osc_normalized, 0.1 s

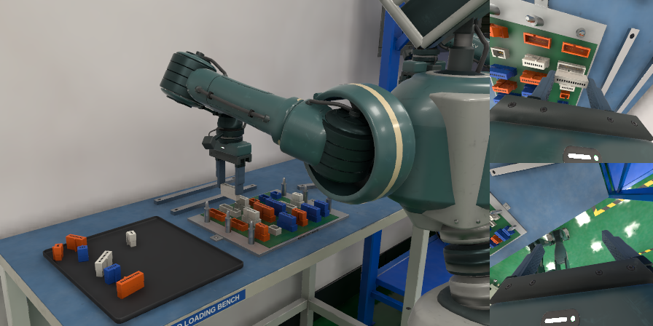R 363 -357 272, -1 0 -100, -12 -99 0, 110. L 526 144 84, 0 0 -100, 99 17 0, 59. Base. Camera -439 720 483, 81 -52 -29, -54 -84 1

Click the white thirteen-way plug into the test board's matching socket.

[0.000, 0.000, 0.000, 0.000, 0.000, 0.000, -1.00, 0.000, 0.001, -0.016, 0.000, 0.000, 0.000, 0.11, 0.000, 0.000, 0.000]
